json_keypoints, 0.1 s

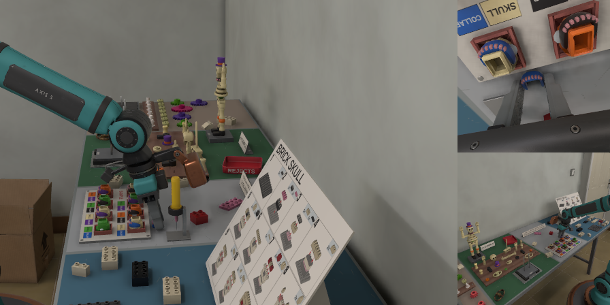R 531 -41 16, 24 0 -97, -3 100 0, 28. Base. Camera 591 -1406 641, 7 94 -32, 100 -7 0
{"arm": {"points": [501.9, -41.0, 132.3, 531.9, -64.7, 16.0, 530.3, -16.3, 15.8]}, "base": [0.0, 0.0, 0.000]}

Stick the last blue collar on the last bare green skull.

{"arm": {"points": [497.9, -41.9, 163.0, 527.9, -64.0, 46.7, 526.2, -18.6, 46.5]}, "base": [-0.1, -0.2, 0.000]}
